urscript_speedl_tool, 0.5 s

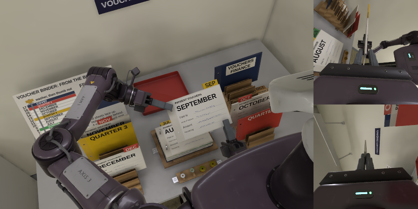R 177 795 462, -28 -58 77, -19 82 55, 4. L -23 725 495, 93 33 -17, 19 -82 -54, 19. Base. Camera 1034, -7 82 57, 100 9 0

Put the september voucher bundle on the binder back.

speedl(in_tool([0.001, 0.000, 0.000, 0.00, 0.01, 0.00]), a=5) # right
rq_move(254) # right
speedl(in_tool([0.000, 0.000, -0.036, 0.01, -0.02, 0.01]), a=5) # left
rq_move(219) # left
set_base([0.000, 0.000, 0.000])
